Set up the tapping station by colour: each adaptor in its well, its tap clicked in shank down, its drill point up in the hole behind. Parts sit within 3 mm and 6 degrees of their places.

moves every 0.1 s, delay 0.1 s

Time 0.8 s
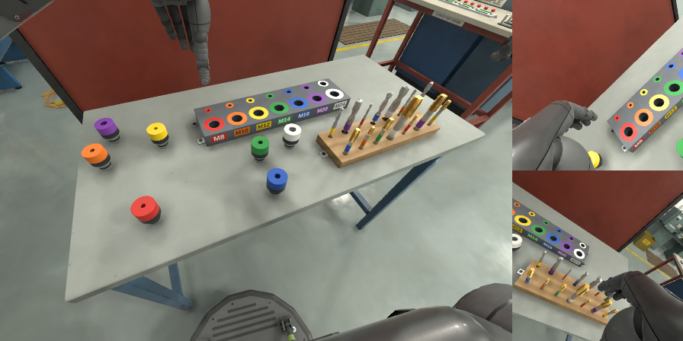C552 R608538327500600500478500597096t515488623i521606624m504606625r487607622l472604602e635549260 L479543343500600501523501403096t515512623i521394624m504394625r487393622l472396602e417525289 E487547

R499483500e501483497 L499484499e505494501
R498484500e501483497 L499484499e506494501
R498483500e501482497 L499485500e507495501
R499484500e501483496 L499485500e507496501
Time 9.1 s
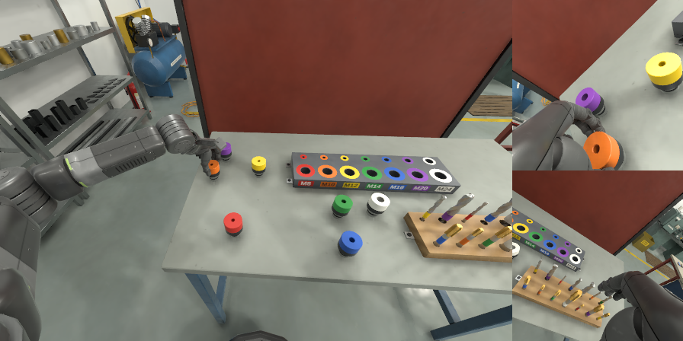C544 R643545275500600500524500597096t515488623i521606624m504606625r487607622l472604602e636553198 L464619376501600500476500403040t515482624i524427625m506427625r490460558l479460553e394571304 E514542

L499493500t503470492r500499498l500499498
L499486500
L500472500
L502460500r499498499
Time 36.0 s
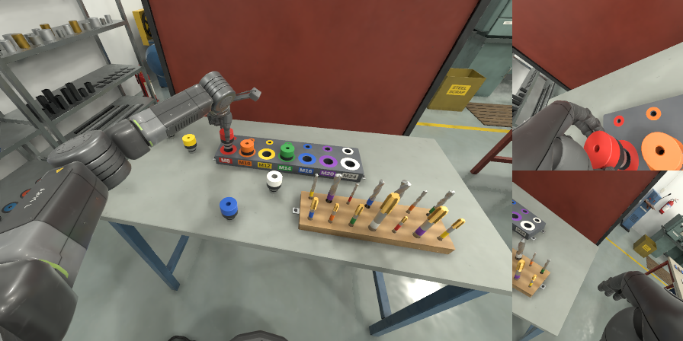C545 R643544274500600500524500597096t515488623i521606624m504606625r487607622l472604602e636552198 L474605402500600500522500402040t516482624i523426625m506427626r489457556l478458551e424565321 E514542

hold
hold
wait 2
L498496498
L497496498
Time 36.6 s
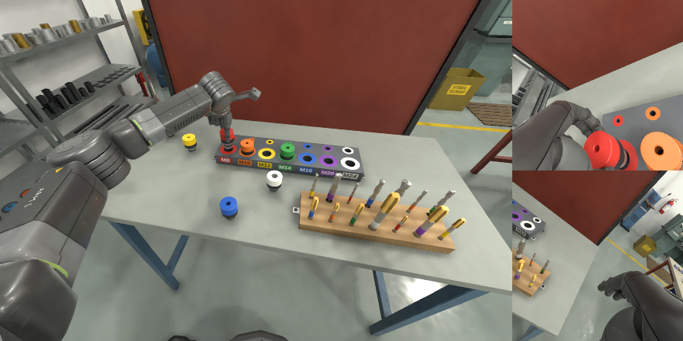C545 R643544274500600500524500597096t515488623i521606624m504606625r487607622l472604602e635552198 L474604402500600500522500402040t516482624i523426625m506427626r489457556l478458551e424565321 E514542

hold
hold
Lt501471492
hold
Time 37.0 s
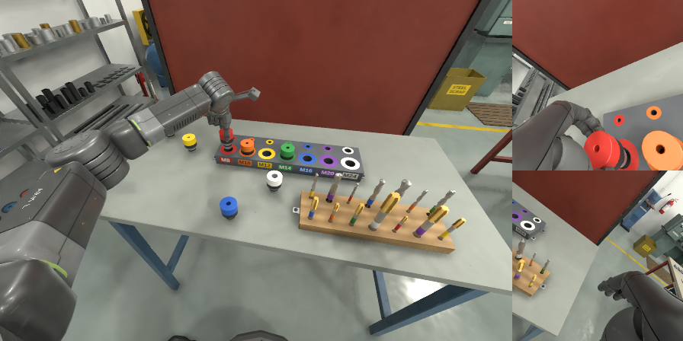C545 R643544274500600500524500597096t515488623i521606624m504606625r487607622l472604602e636552198 L474604402500600500522500402040t516482624i523426625m506427626r489457556l478458551e423565321 E514542

hold
L500499499500500501500
L500502500
L500506500501500501500
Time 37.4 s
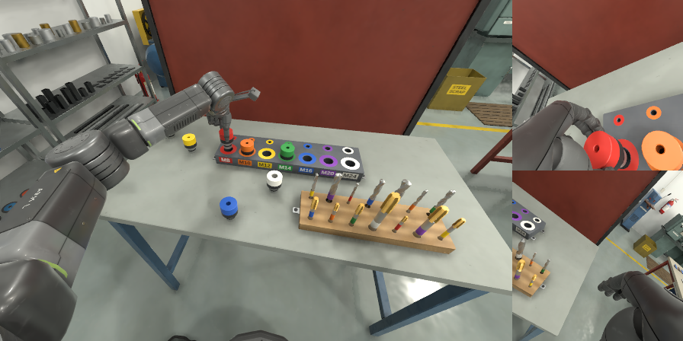C545 R643544274500600500524500597096t515488623i521606624m504606625r487607622l472604602e636552198 L474605402500600500522500402040t515482624i523426625m506427626r489457556l478458551e424565321 E514542

L499508500
L499511499
L498514499
L499515499
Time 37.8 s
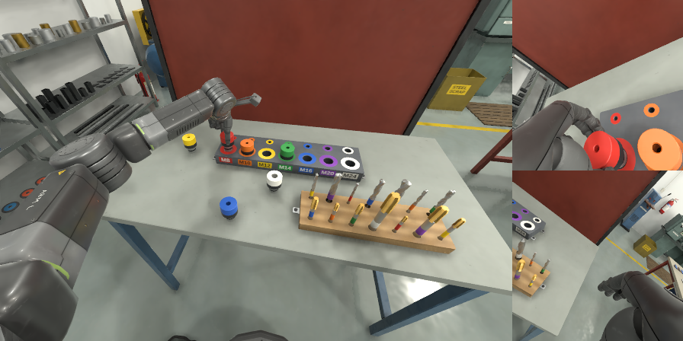C545 R643544274500600500524500597096t515488623i521606624m504606625r487607622l472604602e635552198 L474609402499600501522501402040t515482624i523426625m506427626r489457556l478458551e424567321 E514542

L499514499
L499507499
hold
hold
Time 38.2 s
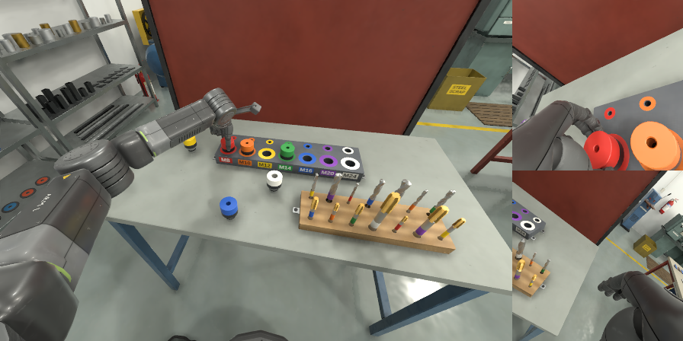C545 R643544274500600500524500597096t515488623i521606624m504606625r487607622l472604602e635552198 L474615402499600501522501402040t515482624i523426625m506427626r489457556l478458551e424570320 E514542

L499499499t500482496i499509498m501509497
L499498499t500497500i500502500m500502500
Lt500501500i500499500m500499500
Lt500501500i500498500m499499500
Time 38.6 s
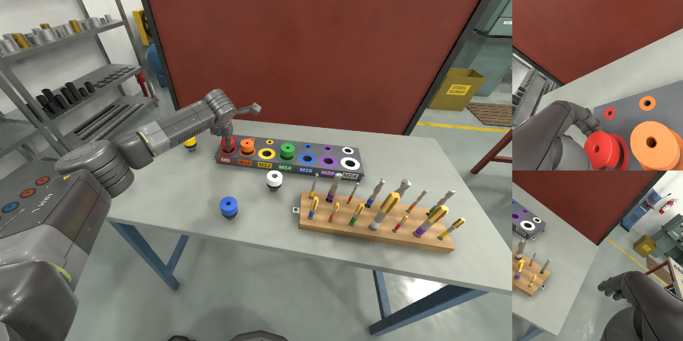C545 R643544274500600500524500597096t515488623i521606624m504606625r487607622l472604602e635552198 L474615402499600501522501402043t515484625i524425625m506426626r489457556l478458551e424570320 E514542

L499494499t500501500i500498500m500498500
L498488499m500499500
L493480501t500505500i500495500m500494500r500501501l500501501
L485476503t500508500i500490500m500490500r501503503l501502504
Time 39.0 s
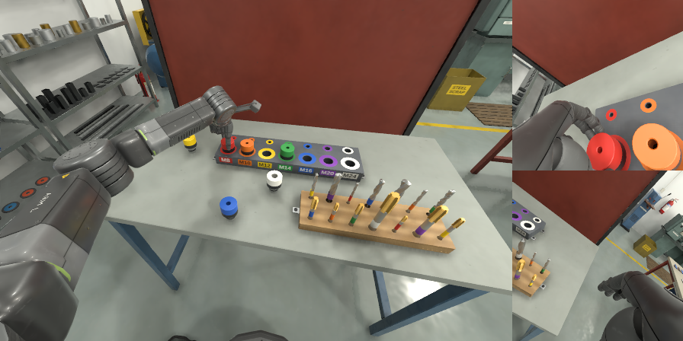C545 R643544274500600500524500597096t515488623i521606624m504606625r487607622l472604602e635552198 L474611402499600501522501402048t515486625i524422625m506423626r490458556l478458551e424568321 E514542

L471479506i500492500m501491499r500502506l500501503e485487497
L458487509t500504500i500496500l501502505
L447493512t500501500r500500503l500500503
L444497513499500499500r500500502l500500503
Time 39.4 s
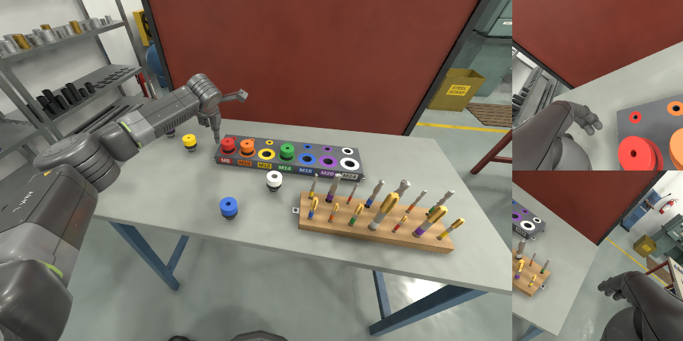C544 R643544275500600500524500597096t515488623i521606624m504606625r487607622l472604602e635552198 L460605406499600501522501402063t515492625i524415626m506414625r490460562l478460556e417565319 E514542

L445497513r500500502l500500502
L448498512r500500502
L457502510r500500502
L468507507r500500502l501500501
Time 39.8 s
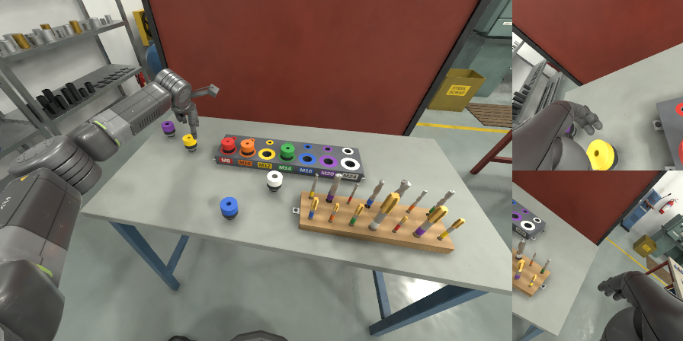C544 R643544275500600500524500597096t515488623i521606624m504606625r487607622l472604602e636553198 L441605411500600500522500402063t515492625i524415626m506414625r490460564l478460558e411565316 E514542

L483511504
L492511501l501501501
L498508500
hold
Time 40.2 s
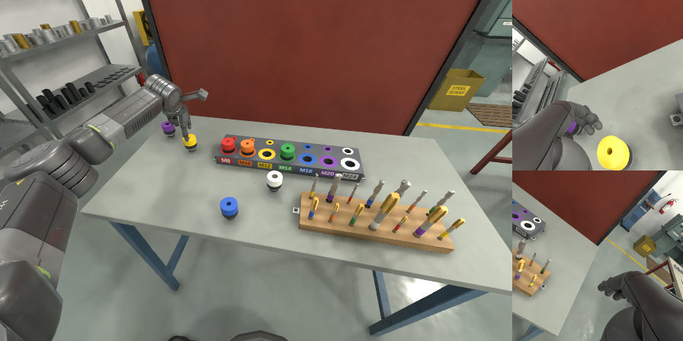C544 R643544274500600500524500597096t515488623i521606624m504606625r487607622l472604602e636552198 L436609412500600500522500402063t515492625i524415626m506414625r490460566l479461560e410566315 E514542

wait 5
L500499500
hold
hold
hold
L500503501e500498500
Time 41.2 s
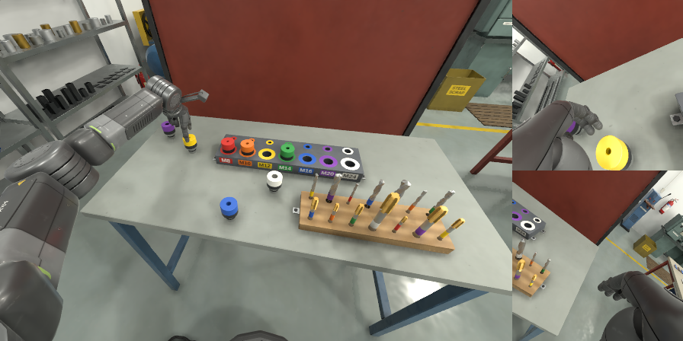C544 R643544275500600500524500597096t515488623i521606624m504606625r487607622l472604602e636552198 L437609412500600500522500402063t515492625i524415626m506414625r490460566l479461560e410566315 E514542

L499508501
L499515502
L499519501t500498500i500502500m500503500
L499518501t500496500i500505500m500505500
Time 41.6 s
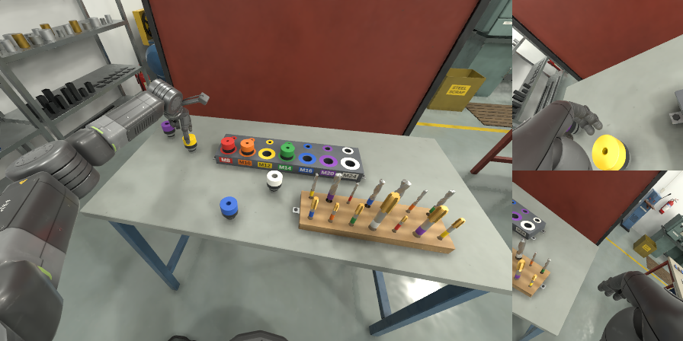C544 R643544274500600500524500597096t515488623i521606624m504606625r487607622l472604602e636552198 L437614413500600500522500402062t515492625i524415626m506415625r490460566l479461560e411567316 E514542

L499514500m500505500
Lt500496500i500505500m500505500
Lt500496500i500505500m500505500
L499499499t500496500i500505500m500505500
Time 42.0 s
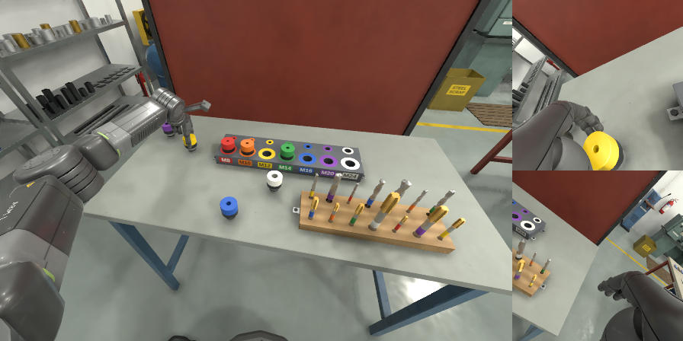C545 R643544274500600500524500597096t515488623i521606624m504606625r487607622l472604602e636552198 L437618413500600500522500402050t515487625i524422626m506422625r490460566l479461560e411569316 E514542

Lt500496500i500505500m500505500
Lt500496500i500505500m500505500
Lt500496500i500501500m500499500
Lt500496499i500503499m500502499
Lt501485497i499508498m500507498r500499498l500500498
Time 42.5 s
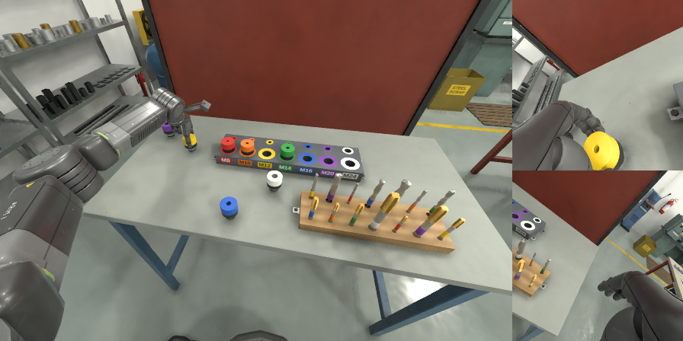C545 R643544274500600500524500597096t515488623i521606624m504606625r487607622l472604602e636552198 L437618413500600500522500402044t515484625i524425626m506424625r490460566l479461560e411569315 E514542

Lt502475494i499513497m499513496r500500497l500500497
L499496500t502472493i498514497m499514496r500500497l501500497
L499491500t502471493i498515497m499514496r500500497l501499497
L499479500m500514496r500500497
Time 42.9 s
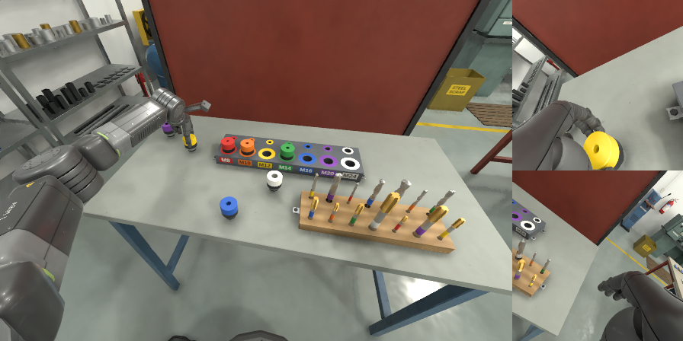C545 R643544274500600500524500597096t515488623i521606624m504606625r487607622l472604602e636552198 L436618412499600500522500402040t515482624i524427625m506426625r490460562l479461556e411569315 E514542

L500463500r500500497l500500498
L505450498r500500497l500500498
L513444496
L526452493500502500500r500499497l500499498e507479506
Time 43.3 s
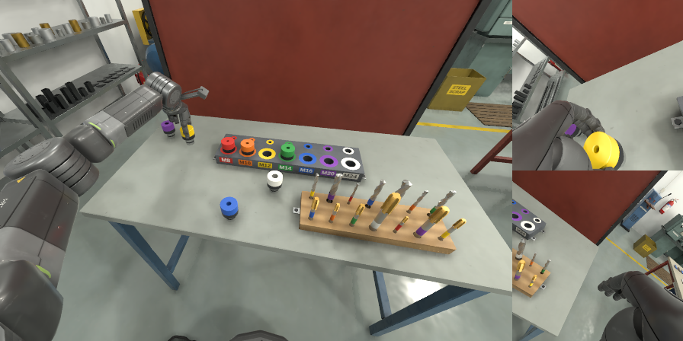C545 R643544274500600500524500597096t515488623i521606624m504606625r487607622l472604602e636552198 L438603412500600500522500402040t515482624i524427625m506426625r490460559l479460553e411563316 E514542

L540463490500503500500
L551479487500503500500
L558488485500503500500r500499499l500499499
L560493485500504500500
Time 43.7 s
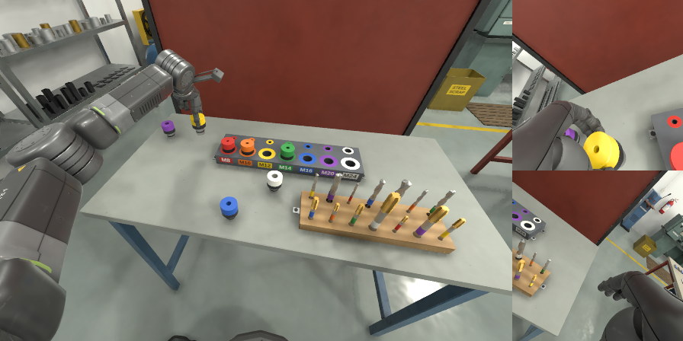C545 R643544274500600500524500597096t515488623i521606624m504606625r487607622l472604602e636552198 L456593408500600500518500402040t515482624i524427625m506426625r490459557l478459552e416559319 E514542

L559495484500504500500
L559495484500504499500t502471492r499499499e527497509
L560496484500503499500e531496509
L560495485500503500500e536496509
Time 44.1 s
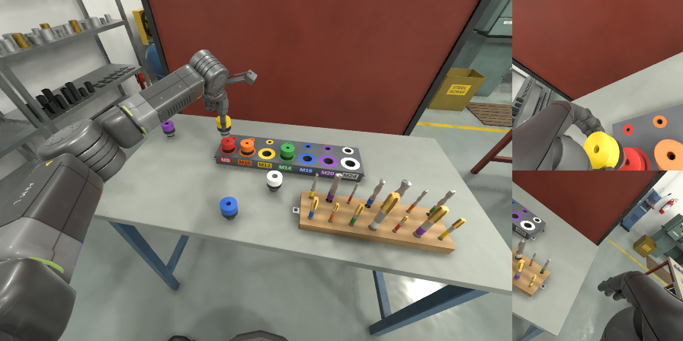C545 R643544274500600500524500597096t515488623i521606624m504606625r487607622l472604602e636552198 L479593402500600500513500401040t515482624i524427625m506426625r490458556l478459551e426559322 E514542

L559495485500504500500e538497508
L557497486500504500500e538498506
L554502486500503499500e537500504
L543512488500503500500e531505502
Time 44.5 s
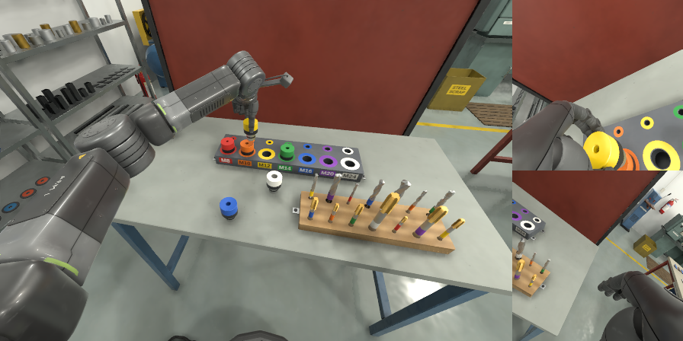C545 R643544274500600500524500597096t515488623i521606624m504606625r487607622l472604602e635552198 L501593397500600500509500400040t515482624i524427625m506426625r490458556l478458551e440559325 E514542

L530523491e521511500
L514527495e511513499
L505523498e505512499
L500511499e501506499
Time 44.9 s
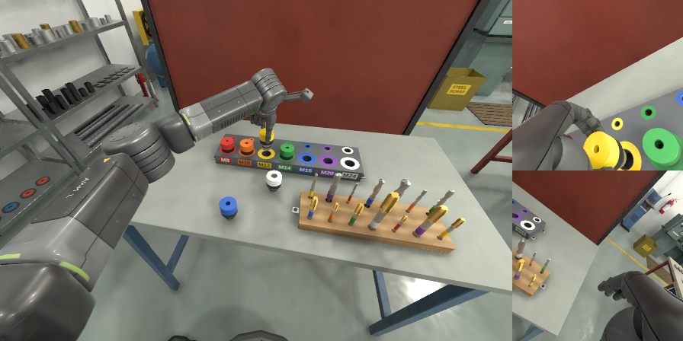C545 R643544274500600500524500597096t515488623i521606624m504606625r487607622l472604602e635552198 L509603395500600500507500400040t515482624i524427625m506426625r490458556l478459551e446563325 E514542

L499503499e500503499
hold
hold
hold
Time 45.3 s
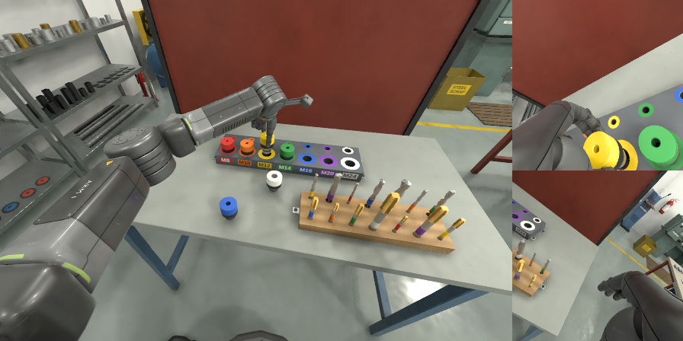C545 R643544274500600500524500597096t515488623i521606624m504606625r487607622l472604602e635552198 L510605395500600500507500400040t515482624i524427625m506426625r490458556l478459551e446564325 E514542

hold
hold
L498496499
hold
hold
L498496499
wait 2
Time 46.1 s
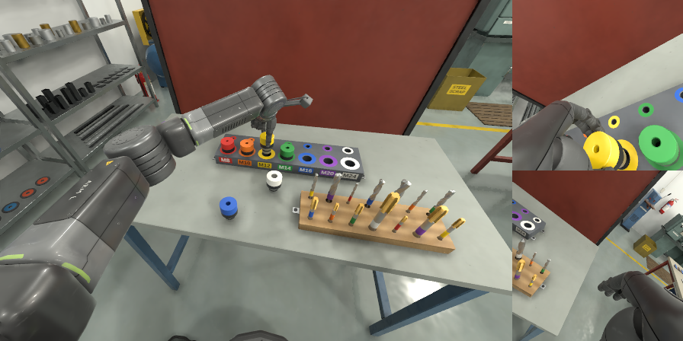C545 R643544274500600500524500597096t515488623i521606624m504606625r487607622l472604602e635552198 L509604395500600500507500400040t515482624i524427625m506426625r490458556l478458551e446564325 E514542

L499500499
L499503500
L499506500
L499507499
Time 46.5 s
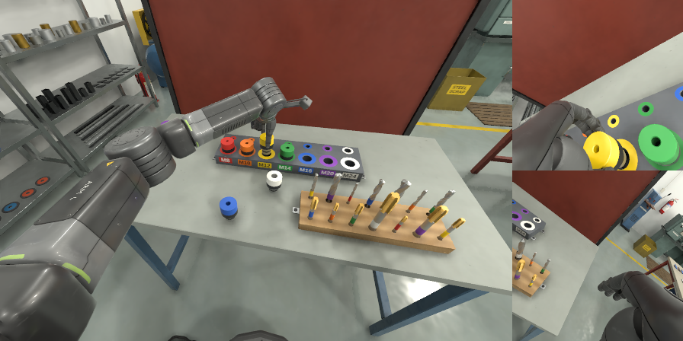C545 R643544274500600500524500597096t515488623i521606624m504606625r487607622l472604602e635552198 L509606395500600500507500400040t515482624i524427625m506426625r490458556l478459551e446565324 E514542

L499511499500500500500
L499515499
L499515499
L499512499
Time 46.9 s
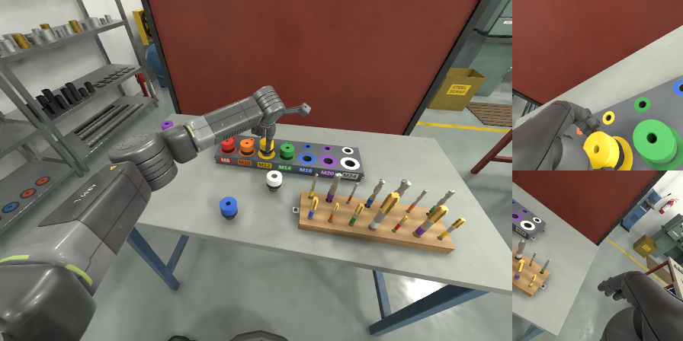C545 R643544274500600500524500597096t515488623i521606624m504606625r487607622l472604602e635552198 L509613395500600500507500400040t515482624i524427625m506426625r490458556l478459551e446568324 E514542

L499505499
hold
hold
hold
hold
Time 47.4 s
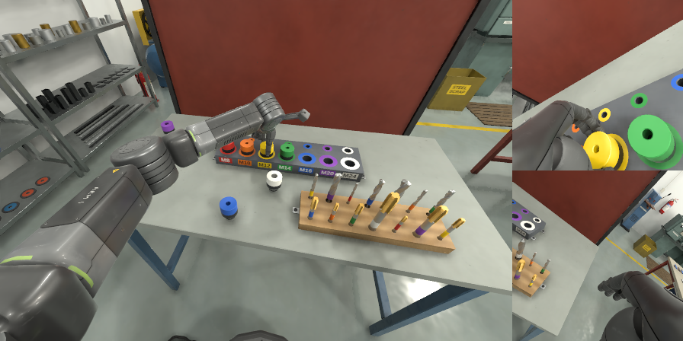C545 R643544274500600500524500597096t515488623i521606624m504606625r487607622l472604602e635552198 L509615395500600500507500400041t515482624i524427625m506426625r490457556l478458551e446569324 E514542

L498499499t501478495i499511498m500511497r500499500
L498498499t500493499i500504499m500504499
Lt500501500i500499500m500499500r500501500
L499497500t500501500i500499500m500499500r500501500
L499493499t500501500i499498500m500498500
L499488498m500499500
L496480495500502500500t500503500i500496500m500496500
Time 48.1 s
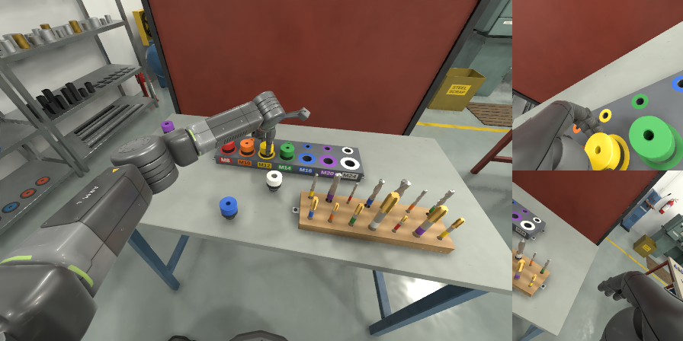C545 R643544274500600500524500597096t515488623i521606624m504606625r487607622l472604602e635552198 L509613395500600500507500400046t515484625i523424625m506423625r490458556l478458551e446569324 E514542

L494476490500504500500t500508500i500491500m500491500r500500503l500501501e487488502
L490479481500508500500i500491500m500491500r500501504l501502505e474491500
L486488472500512500500i500494500m500495500r500501507l500501504e464497497
L481495464500516500500
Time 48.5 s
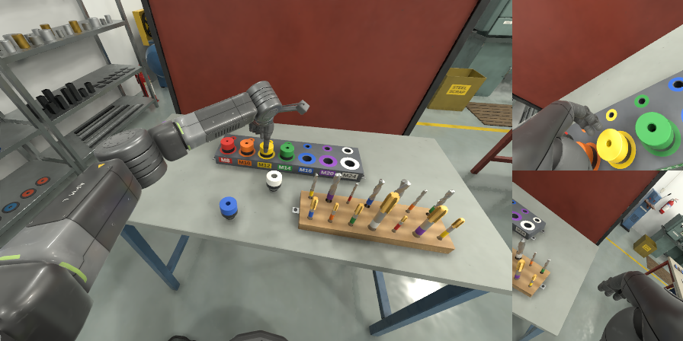C545 R643544274500600500524500597096t515488623i521606624m504606625r487607622l472604602e635552198 L506606389499600500498500400062t515492625i523415625m506414626r490459561l478460555e437566324 E514542

L479497459499518500500r500500504l500500502
L479498457499518500500
L479498456499519499500t500499500r500500502
L479498455500519499500t500499500l500500502
